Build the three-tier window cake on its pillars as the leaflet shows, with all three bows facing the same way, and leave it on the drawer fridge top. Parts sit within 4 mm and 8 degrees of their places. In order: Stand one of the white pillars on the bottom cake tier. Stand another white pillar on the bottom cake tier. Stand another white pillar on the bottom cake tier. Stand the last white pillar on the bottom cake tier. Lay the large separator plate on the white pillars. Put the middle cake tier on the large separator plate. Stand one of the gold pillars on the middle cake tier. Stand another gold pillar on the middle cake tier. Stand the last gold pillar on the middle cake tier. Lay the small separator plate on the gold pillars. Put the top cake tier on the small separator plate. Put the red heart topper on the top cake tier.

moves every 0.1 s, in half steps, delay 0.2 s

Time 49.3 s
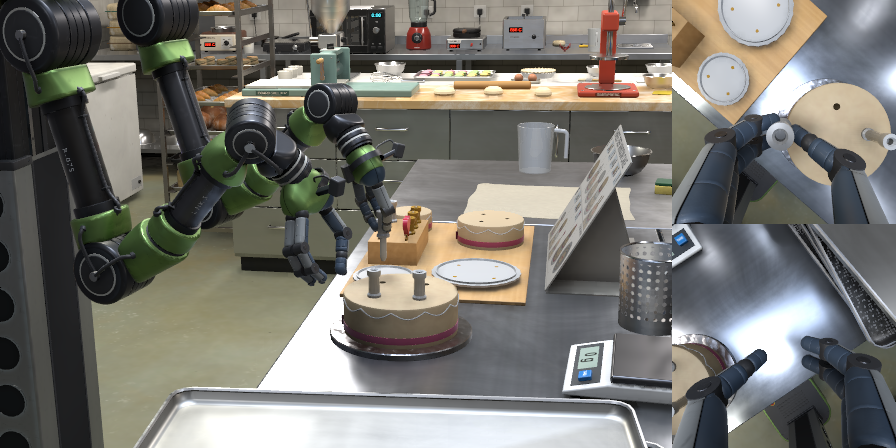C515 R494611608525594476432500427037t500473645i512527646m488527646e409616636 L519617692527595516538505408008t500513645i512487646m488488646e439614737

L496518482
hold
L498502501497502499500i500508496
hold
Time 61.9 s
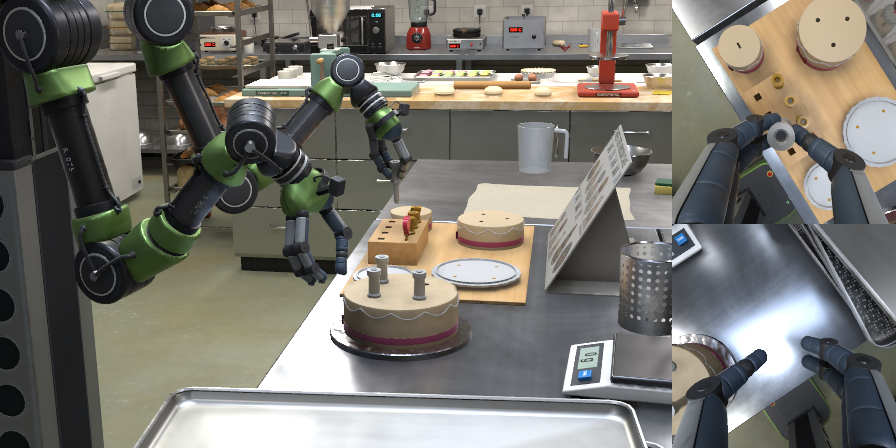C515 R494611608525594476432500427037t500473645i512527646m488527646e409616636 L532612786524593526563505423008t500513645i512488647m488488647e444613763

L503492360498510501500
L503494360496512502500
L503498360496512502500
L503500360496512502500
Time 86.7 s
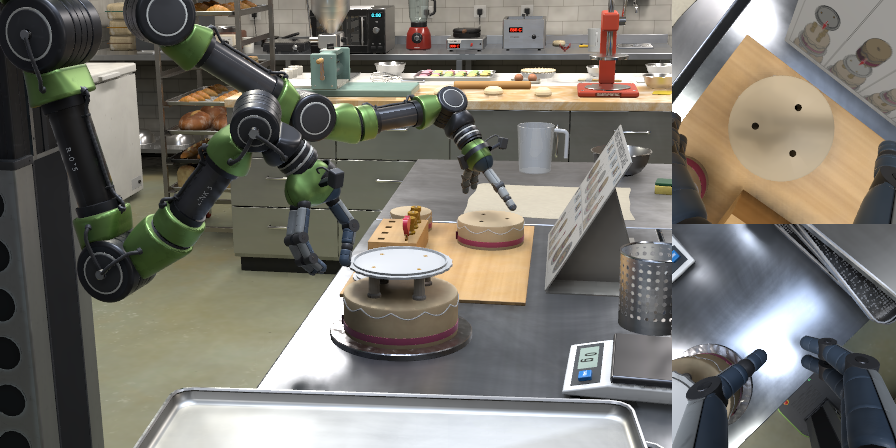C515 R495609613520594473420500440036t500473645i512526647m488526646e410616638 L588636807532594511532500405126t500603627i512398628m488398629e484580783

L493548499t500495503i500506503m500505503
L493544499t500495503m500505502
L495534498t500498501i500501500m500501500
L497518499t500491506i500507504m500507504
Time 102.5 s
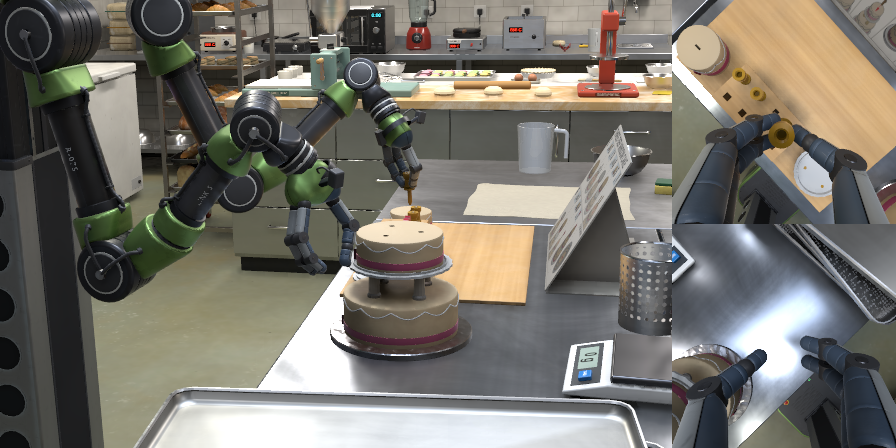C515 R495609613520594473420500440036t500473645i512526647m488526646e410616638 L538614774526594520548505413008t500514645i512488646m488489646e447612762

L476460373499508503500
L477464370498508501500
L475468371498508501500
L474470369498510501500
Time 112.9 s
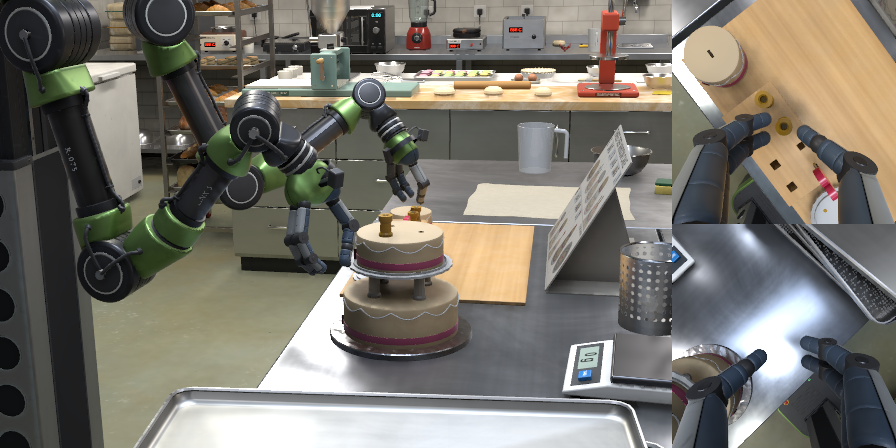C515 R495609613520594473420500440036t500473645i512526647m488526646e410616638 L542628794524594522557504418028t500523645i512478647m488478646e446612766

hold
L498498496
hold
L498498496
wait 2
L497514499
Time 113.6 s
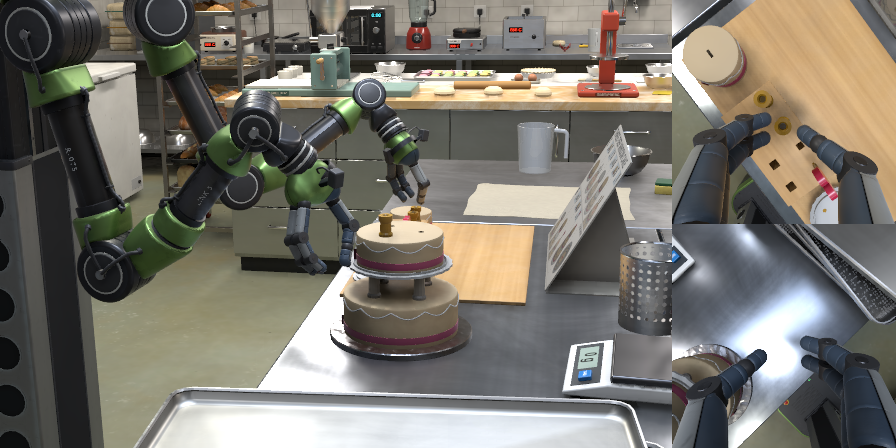C515 R495609613520594473420500440036t500473645i512526647m488526646e410616638 L542628794524594522557504418028t500523645i512478647m488478646e446612766

L495530498
L495550498
L497556499
L497554499
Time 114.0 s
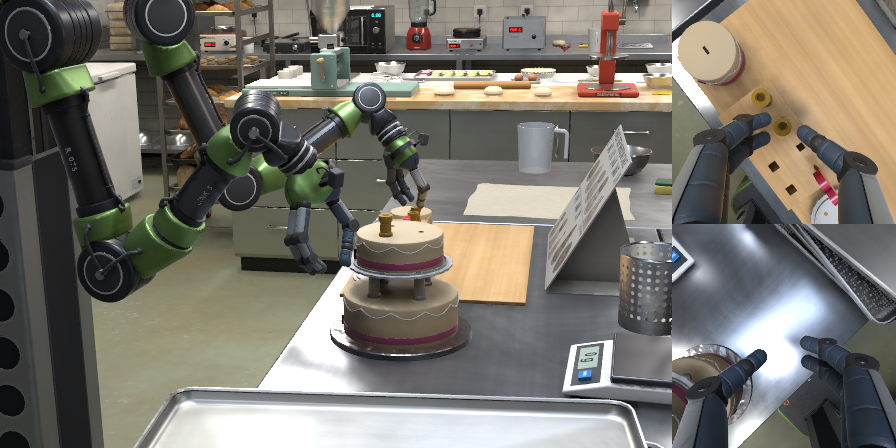C515 R495609613520594473420500440036t500473645i512526647m488526646e410616638 L542631794524594522557504418028t500523645i512478647m488478646e446612766

L497542499
L497526499
hold
hold
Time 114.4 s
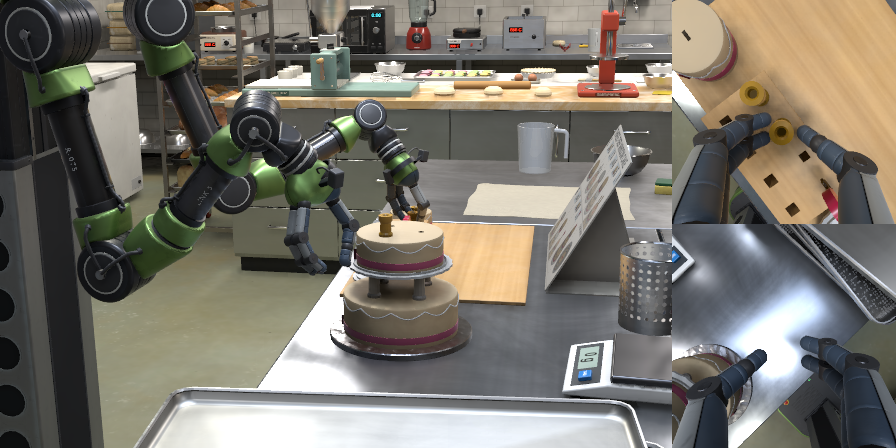C515 R495609613520594473420500440036t500473645i512526647m488526646e410616638 L542640794524594522557505418028t500523645i512478647m488478646e442613764

Lt500497501i500505500m500503501
Lt500496501m500504501
Lt500496500i500505500m500504500
Lt500494500i500505500m500506500
Lt500494500i500505500m500506500
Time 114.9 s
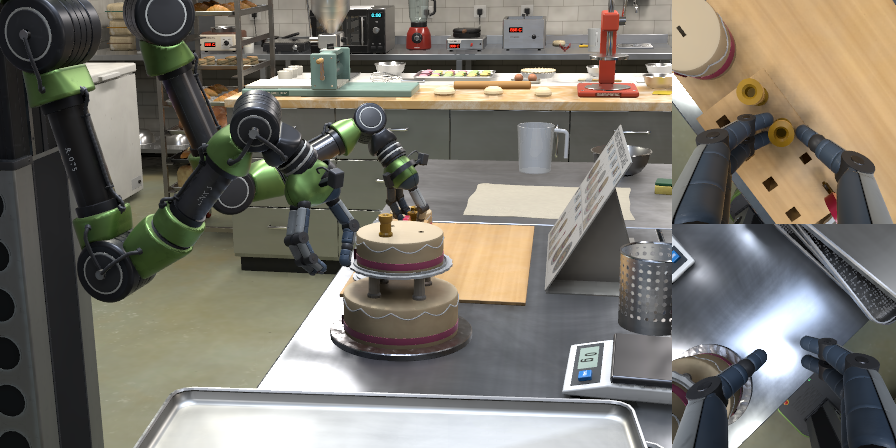C515 R495609613520594473420500440036t500473645i512526647m488526646e410616638 L542641794524594522557504418023t500521646i512481647m488480647e442614764

Lt500495500i500505500m500505500
Lt500494500i500506500m500506500
Lt500499500i500501500m500506500
Lt500498499i500502499m500502499
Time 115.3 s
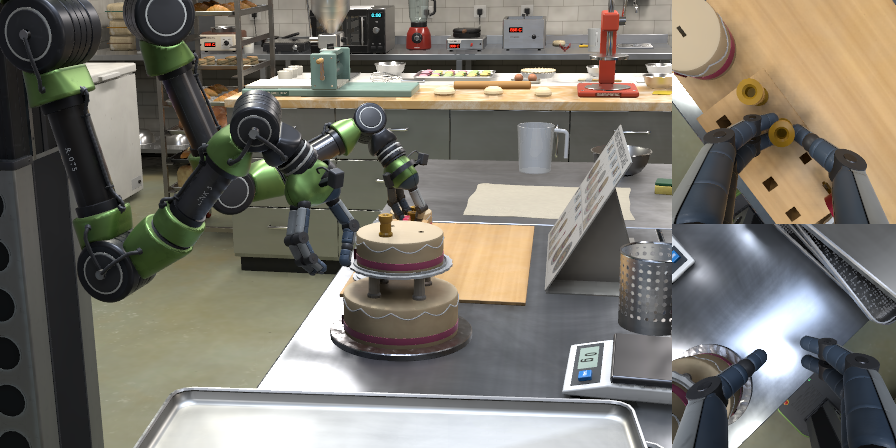C515 R495609613520594473420500440036t500473645i512526647m488526646e410616638 L542641794524594522557504418012t500515646i512486647m488486647e442614764

Lt500494497i500505498m500504498
Lt500490496i500508497m500506497
Lt500489495i500509496m500508496
Lm500508497
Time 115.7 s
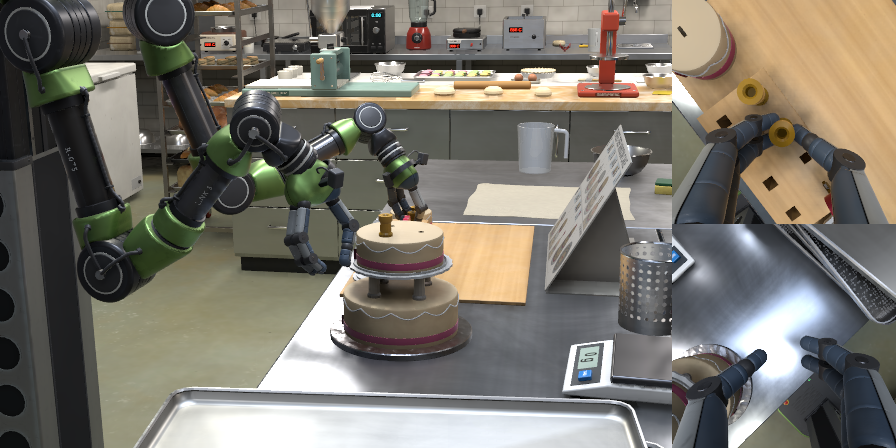C515 R495609613520594473420500440036t500473645i512526647m488526646e410616638 L542641794524594522557505418010t500514646i512487647m488488647e442614764

hold
hold
L500478500
L499454498
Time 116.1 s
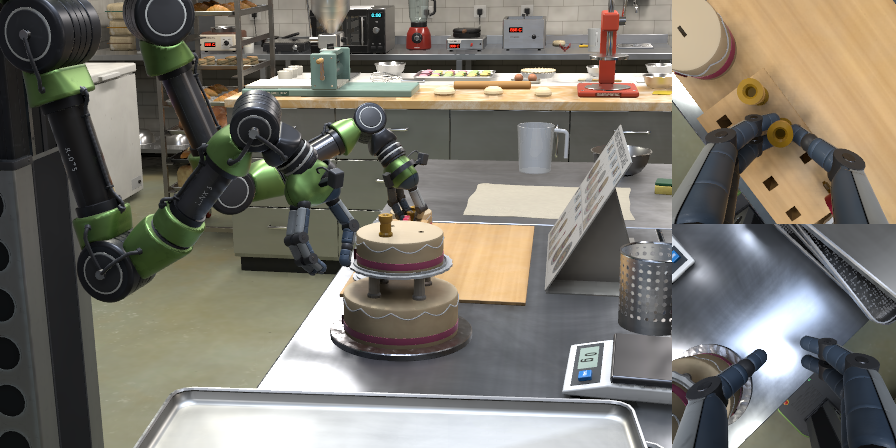C515 R495609613520594473420500440036t500473645i512526647m488526646e410616638 L542641794524594522557505418008t500513645i512487647m488488646e442614764

L499420492
L497398479498502501500
L497390453498504501500
L492398424498506501500
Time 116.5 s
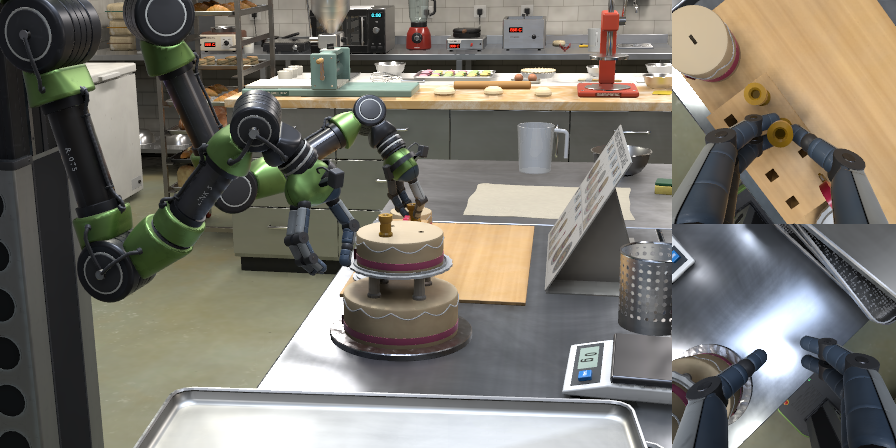C515 R495609613520594473420500440036t500473645i512526647m488526646e410616638 L542635793524594522557505418008t500513645i512487647m488488646e444613765

L490414399498506501500
L489428387498506501500
L489440378499506503500
L490446375499508503500
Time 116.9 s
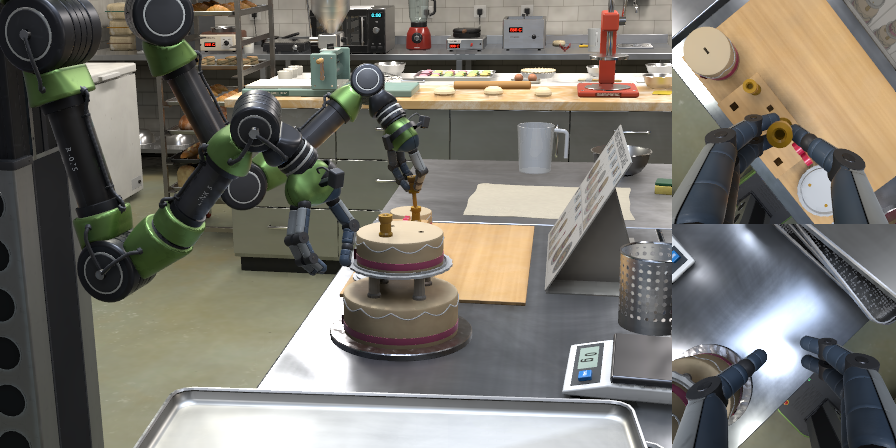C515 R495609613520594473420500440036t500473645i512526647m488526646e410616638 L541617782525595521555504416008t500513645i512487647m488489646e449611764

L490454371499508503500
L490458371498508501500
L490462369498508501500
L490466369498510501500
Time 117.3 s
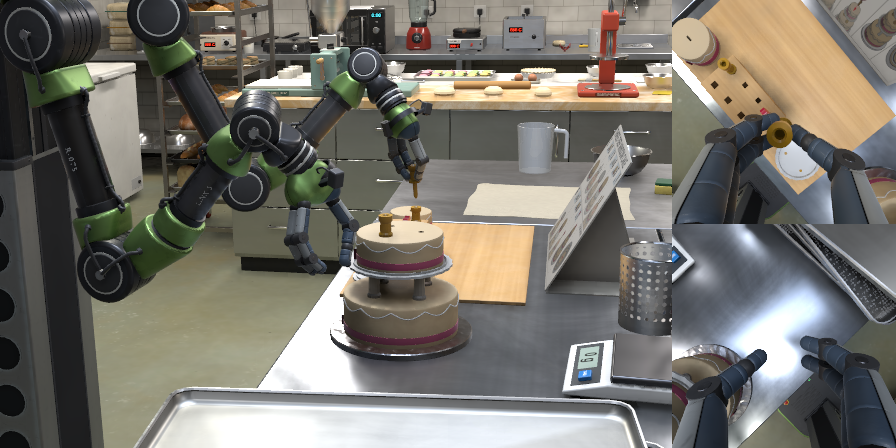C515 R495609613520594473420500440036t500473645i512526647m488526646e410616638 L540608761524595520551505414008t500512645i512487647m488489646e452610757

L490468369498510501500
L490470369499510503500
L489474367497508503500
L489476367497508503500
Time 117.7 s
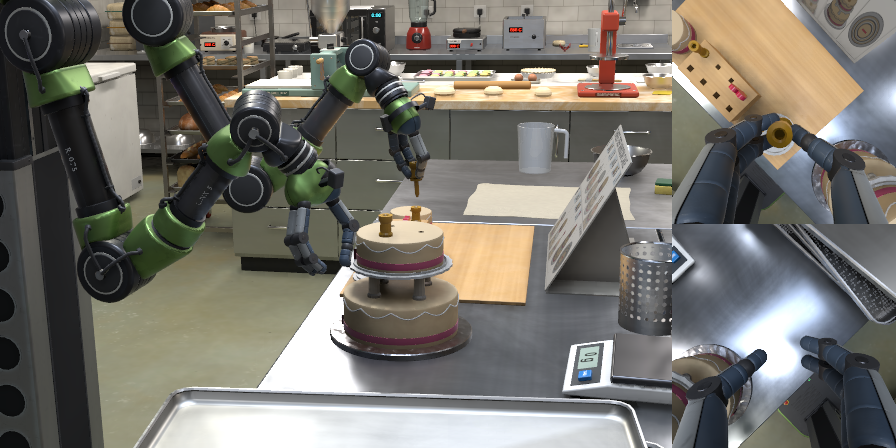C515 R495609613520594473420500440036t500473645i512526647m488526646e410616638 L538602738525595518547504412008t500512645i512487647m488489646e456609749

L489478367496508502500
L489478367498510501500
L489480367498508501500
L491482366498508501500t500491497i500510496
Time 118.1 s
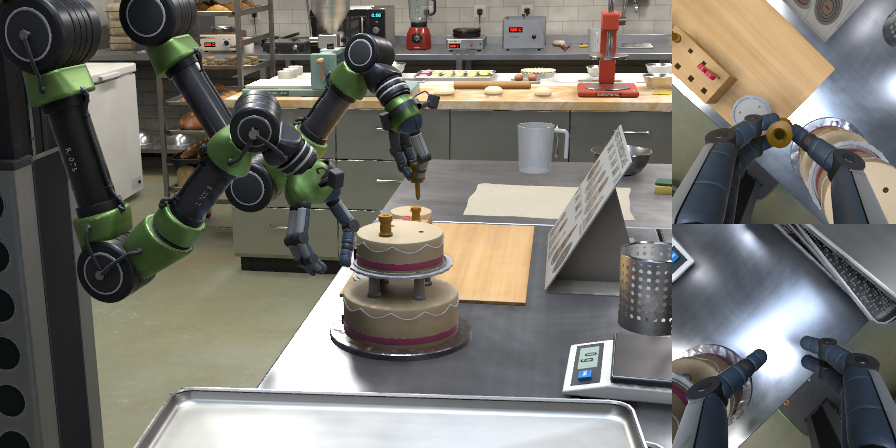C515 R495609613520594473420500440036t500473645i512526647m488526646e410616638 L537598714524596516542505409008t500512645i512487647m488489646e459606739

L491486366498508501500
L489488367
L489492371498506501500
L489498382
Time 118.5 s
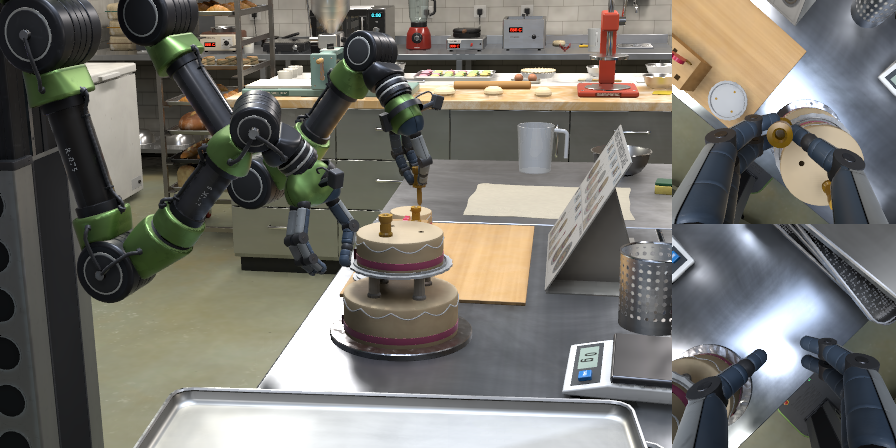C515 R495609613520594473420500440036t500473645i512526647m488526646e410616638 L536595691524596514537505407008t500513645i512487647m488489646e462602728

L492510414497504499500
L494520448
L497518479
hold
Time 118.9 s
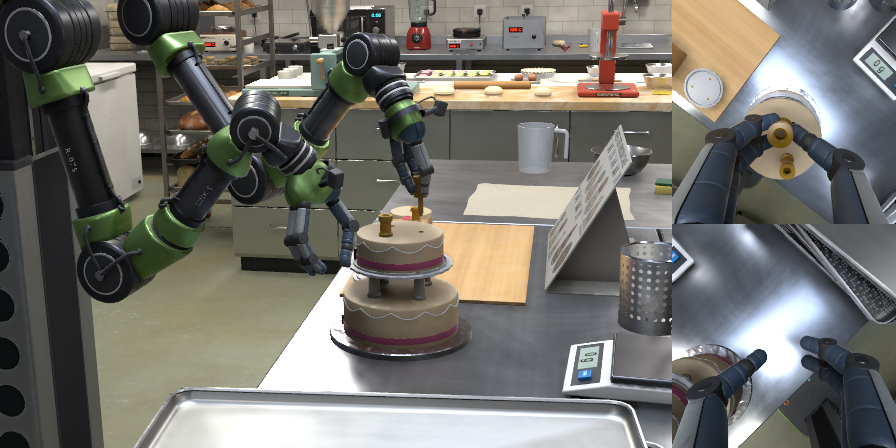C515 R495609612520594473420500440036t500473645i512526647m488526646e410616638 L534595670524596514535505406008t500513645i512487647m488489646e462597717

hold
hold
L496498502
hold
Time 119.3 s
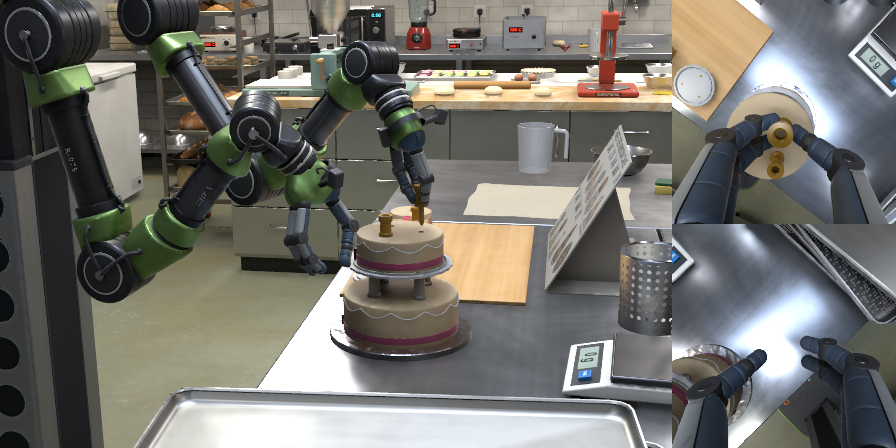C515 R495609613521594473420500440036t500473645i512526647m488526646e410616638 L534597667524596513535504406008t500513645i512487647m488489646e461598717

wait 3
L498500505
hold
hold
L499498503
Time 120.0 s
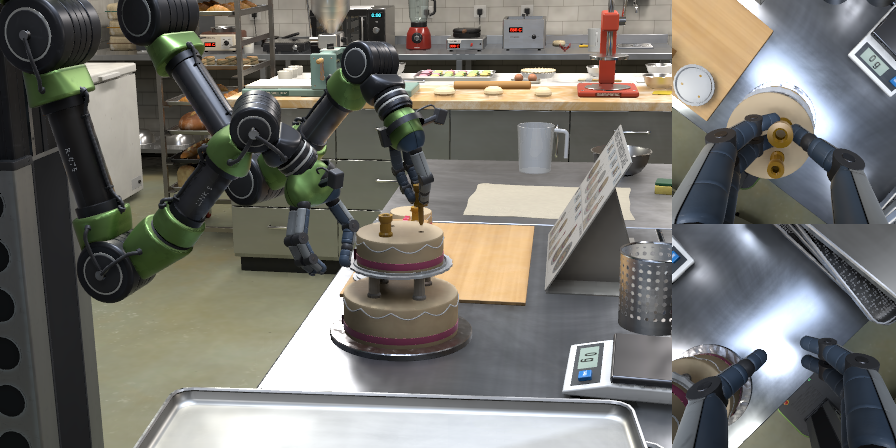C515 R495609613521594473420500440036t500473645i512526647m488526646e410616638 L534597667524596513535504406008t500513645i512487647m488489646e461598717

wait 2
L498500501503500503500
L499500498509500505500
L499504498509500505500
L499506498
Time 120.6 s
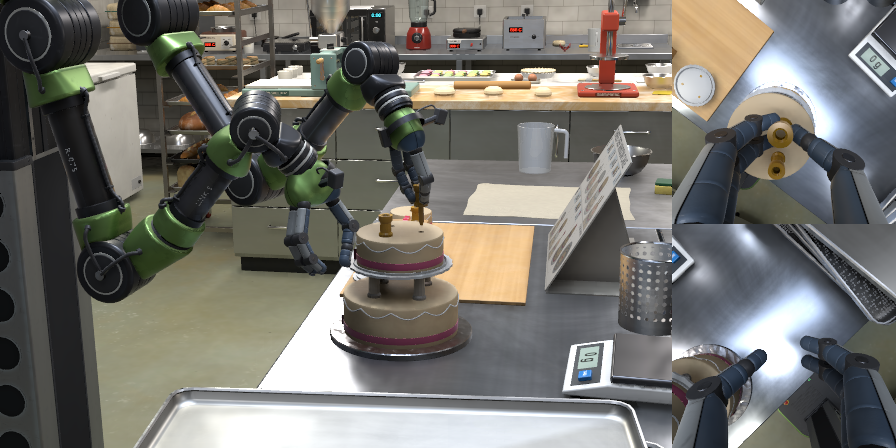C515 R495609613521594473420500440036t500473645i512526647m488526646e410616638 L534597667524596513535504406008t500513645i512487647m488489646e461598717

L498512501503500501500
L496512502
L497514503
L499512503
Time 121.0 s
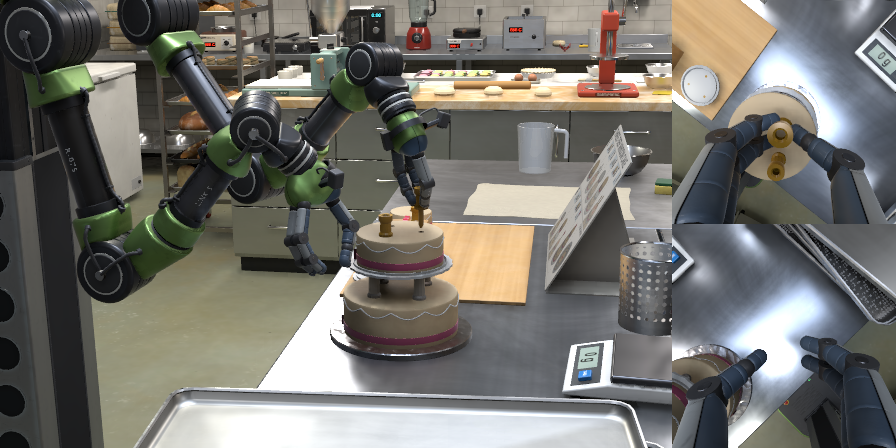C515 R495609613520594473420500440036t500473645i512526647m488526646e410616638 L534599667522596517534509407008t500513645i512487647m488489646e462597716

L499512503
L498512501
L498514501
L498514501
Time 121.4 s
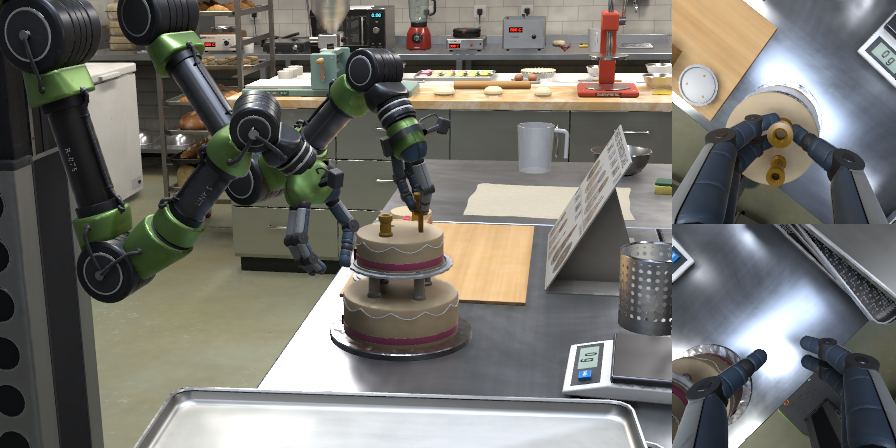C515 R495609613521594473420500440036t500473645i512526647m488526646e410616638 L534601667522596517534509407008t500513645i512487647m488489646e461597716

L499514503
L497512503
L497512503
L498512501
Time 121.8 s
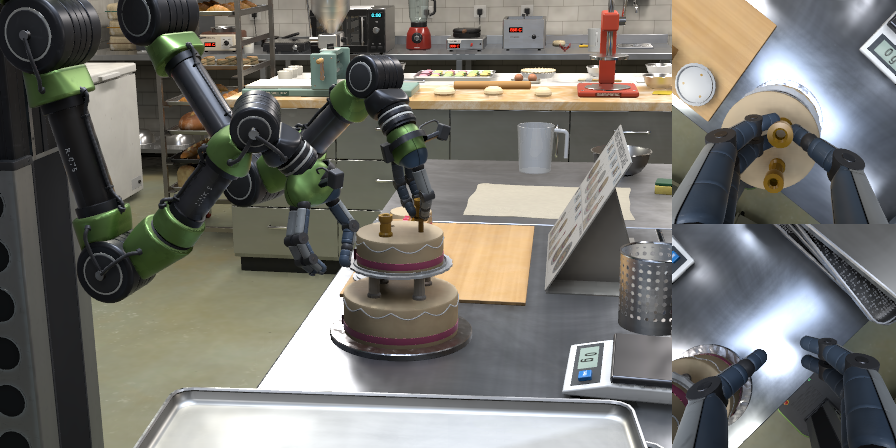C515 R495609613520594473420500440036t500473645i512526647m488526646e410616638 L534604667522596517534509407008t500513645i512487647m488489646e460598717

L498512501
L498514501
L499514503
L499514503
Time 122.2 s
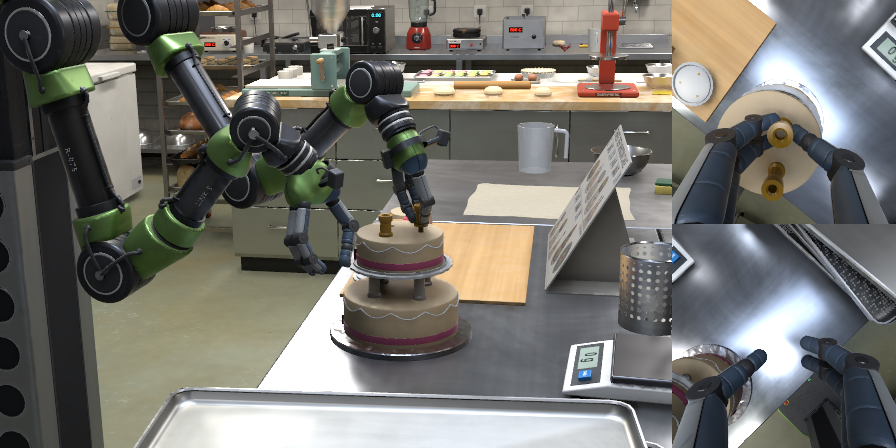C515 R495609613521594473420500440036t500473645i512526647m488526646e410616638 L534606667522596517534509407008t500513645i512487647m488489646e459599718

L497510503
hold
hold
hold
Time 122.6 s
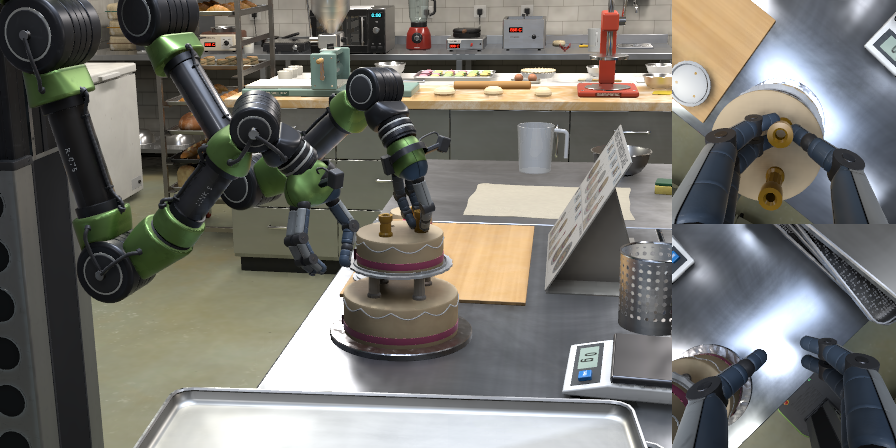C515 R495609613521594473420500440036t500473645i512526647m488526646e410616638 L534609667522596517534509407008t500513645i512487647m488489646e458600718

hold
Lt500496499i500505499m500503499
Lt500501500i500501500m500501500
Lt500501500i500499500m500498500
Lt500503500i500497500m500497500
Lt500503500i500496500m500496500
Lt500508500i500492500m500491500
Lm500491500
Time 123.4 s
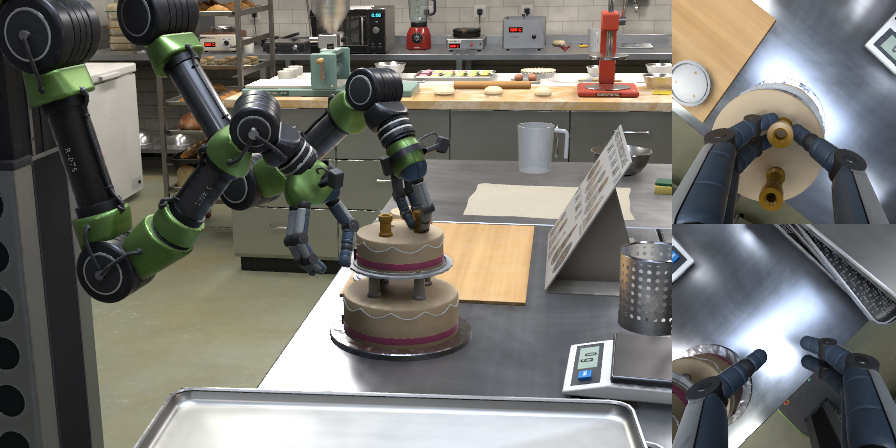C515 R495609613521594473420500440036t500473645i512526647m488526646e410616638 L534609667522596517534509407011t500515646i512485647m488488646e458600719

Lm500494500
Li500499500
hold
hold
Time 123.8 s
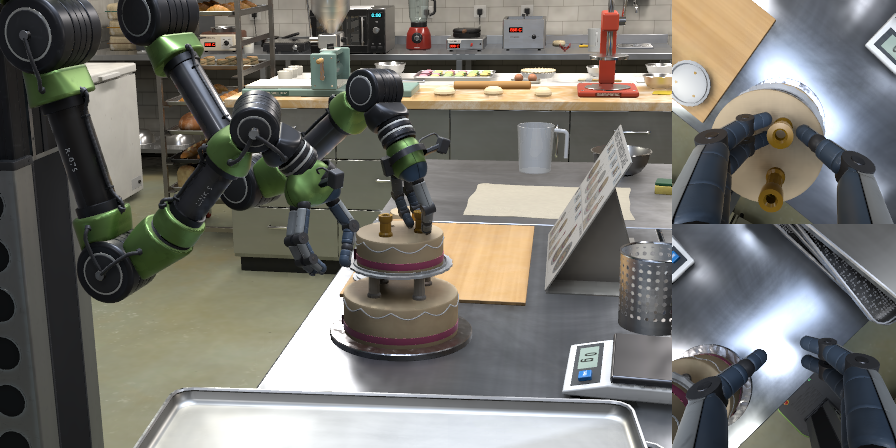C515 R495609613521594473420500440036t500473645i512526647m488526646e410616638 L534609667522596517534509407027t500522646i512478647m488479646e458600719

hold
L498480501
L498462501
L498450501
L499454503
L499468503
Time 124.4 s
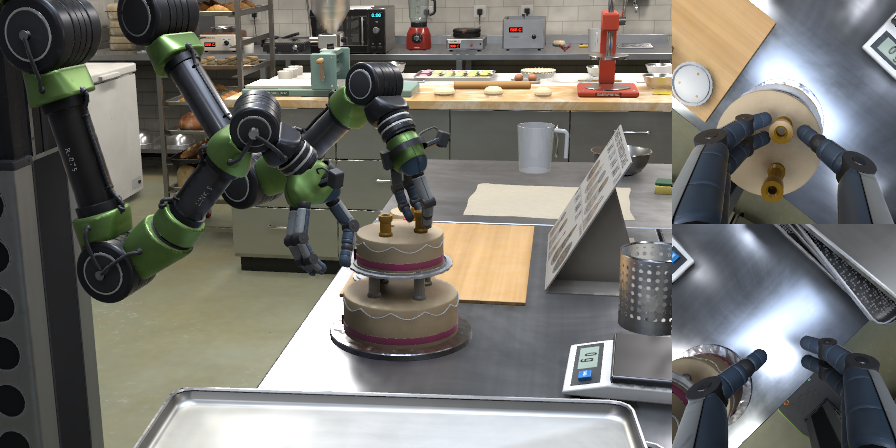C515 R495609613520594473420500440036t500473645i512526647m488526646e410616638 L534605667522596517534509407028t500523646i512478647m488478646e459599718

L499482503
hold
hold
hold
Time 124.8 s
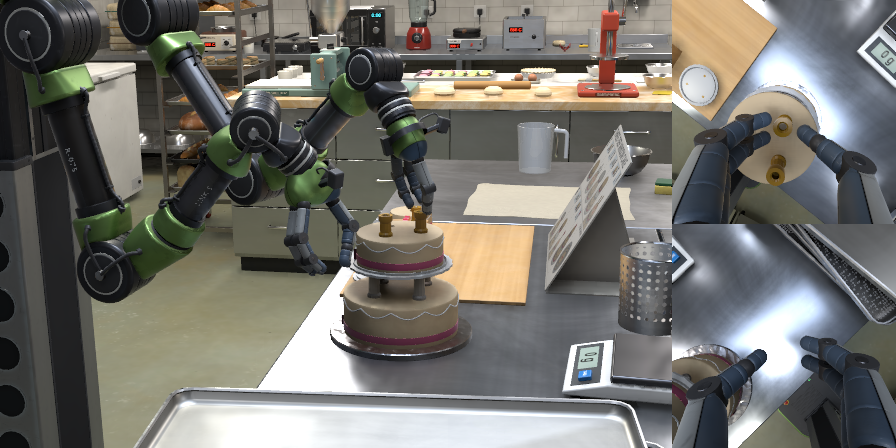C515 R495609613521594473420500440036t500473645i512526647m488526646e410616638 L534600667522596517534509407028t500523646i512478647m488478646e461597716

hold
R499488503e504488498 L498488501e500488500
R499472503e504472498 L498472501e500472500
R499454503e504456498 L498454501e502456499
R498446501e504448498 L497446503e502448499
R496448502e502448499 L497448503e501448502
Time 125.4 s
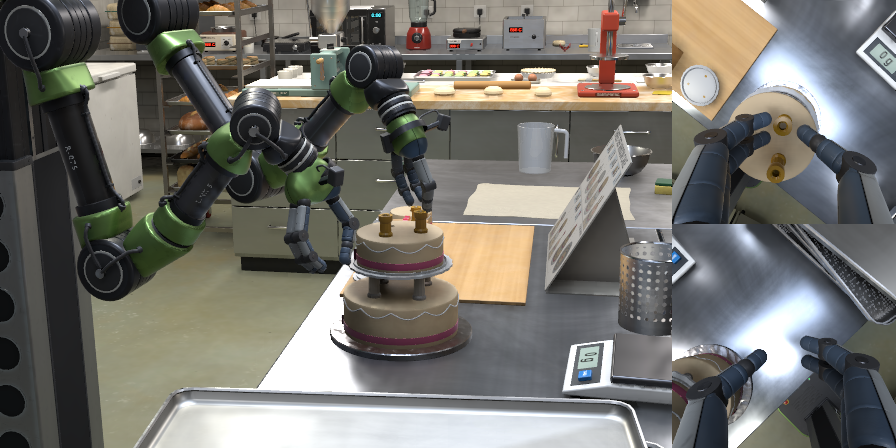C515 R495607613520594473420500440036t500473645i512526647m488526646e410614638 L534598667522596517534509407028t500523646i512478647m488478646e462595716

R498460501e500458500 L497460503e501458502
R499478503e500476500
hold
hold
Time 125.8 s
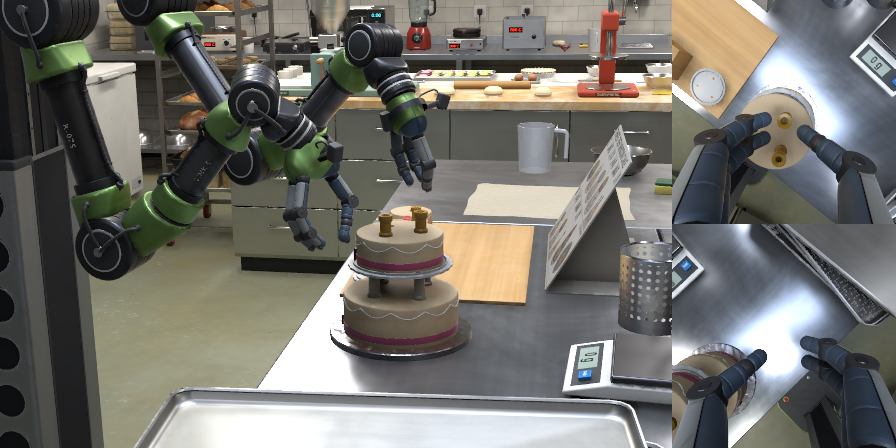C515 R495598613521594473420500440036t500473645i512526647m488526646e410606638 L534590667522596517534509407028t500523646i512478647m488478646e461587716

hold
hold
hold
L498496521
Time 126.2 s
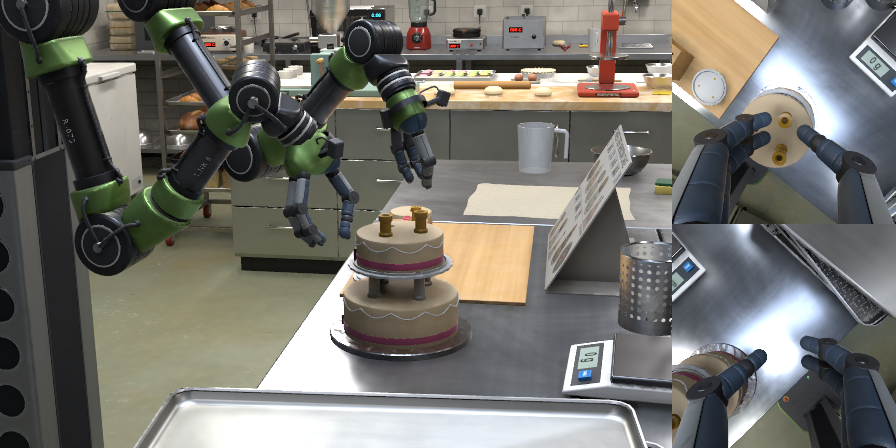C515 R495598613520594473420500440036t500473645i512526647m488526646e410605638 L534589667522596517534509407028t500523646i512478647m488478646e461586716

L502498543
L506504576499498498500
L506514602499496498500
L508522621499494498500
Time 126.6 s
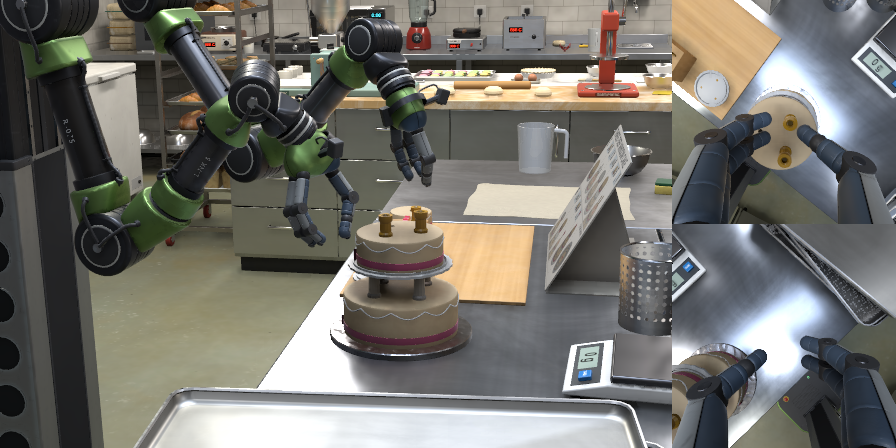C515 R495598612521594473420500440036t500473645i512526647m488526646e410605638 L534589671522596517534509406028t500523646i512478647m488478646e461587717

L507526628500492500500
L508528630502492499500
L508530630501492497500
L508532630501492497500
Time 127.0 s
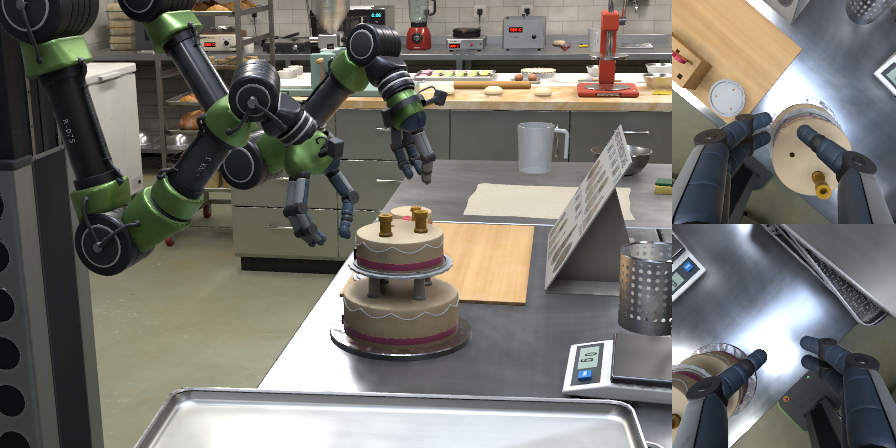C515 R495598613521594473420500440036t500473645i512526647m488526646e410605638 L536593691522596517538508408028t500523646i512478647m488478646e459592728

L508532630499492498500
L508532630499490498500
L508532630501490497500
L508532630501490497500
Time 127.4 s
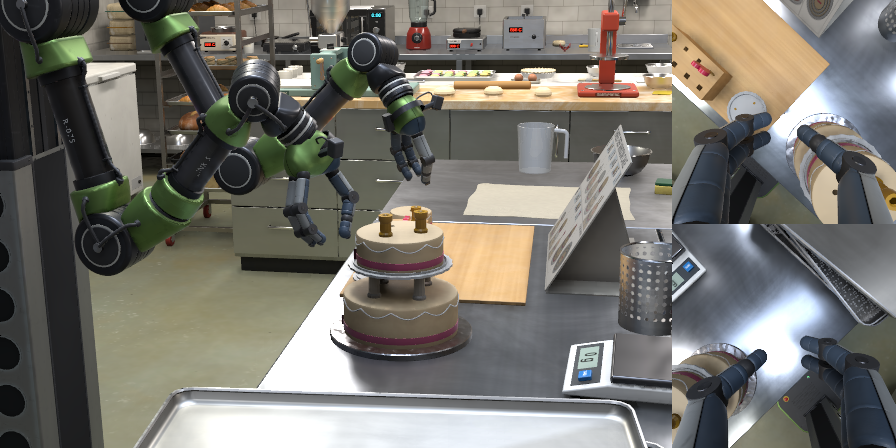C515 R495598613521594473420500440036t500473645i512526647m488526646e410605638 L538598714523596518542507410028t500523646i512478647m488478646e454597739

L509534628501490497500
L509534628501490497500
L507536628501490497500
L507534628501490497500
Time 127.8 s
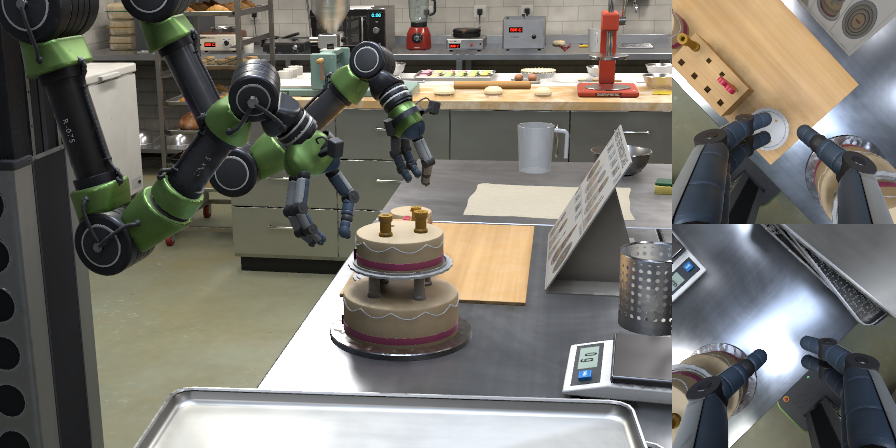C515 R495597613521594473420500440036t500473645i512526647m488526646e410605638 L540604736523595519548506412028t500523646i512478647m488478646e449600748

L507536628501490497500
L508536626501490497500
L508536626500490496500
L508536626500492496500
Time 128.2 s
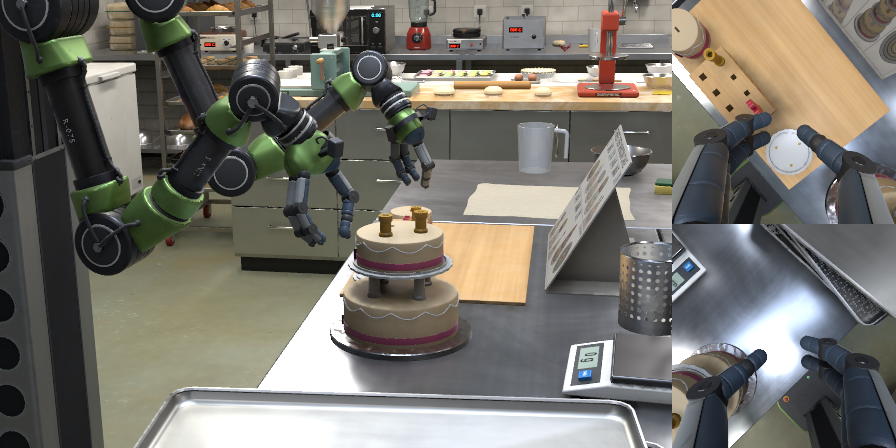C515 R495597613521594473420500440036t500473645i512526647m488526646e410605638 L541611759523595521553506415028t500523646i512478647m488478646e446602755

L506538626501492497500
L509538628501492497500
L508540626
L507540619501494497500
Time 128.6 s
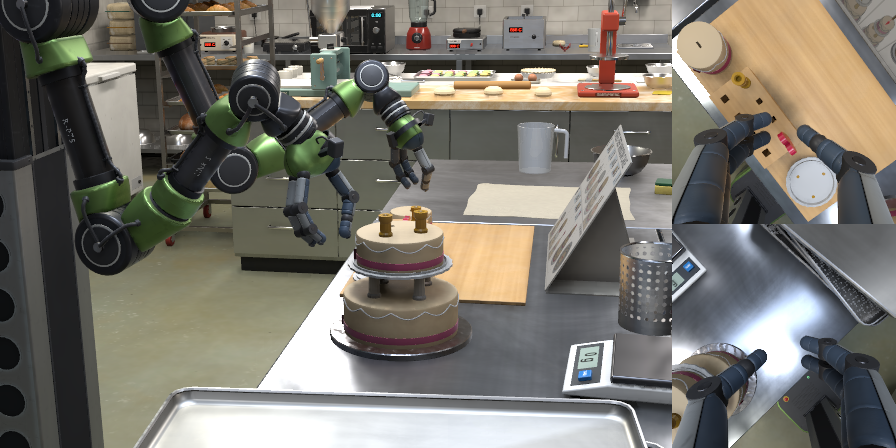C515 R495597613521594473420500440036t500473645i512526647m488526646e410605638 L543618781523595521557504418028t500523646i512478647m488478646e445602761

L504540608
L503536580501496497500
L501532550
L499520522500498500500
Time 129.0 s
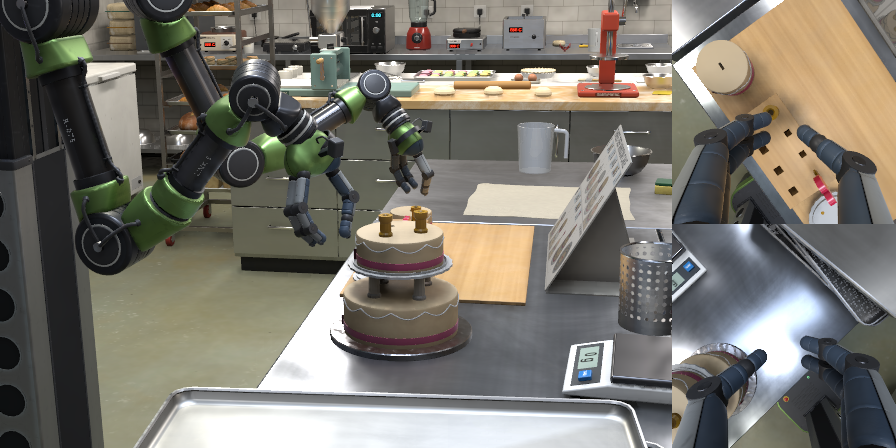C515 R495597613521594473420500440036t500473645i512526647m488526646e410605638 L545625801524595522560504420028t500523646i512478647m488478646e447600767

L499508507
hold
hold
hold
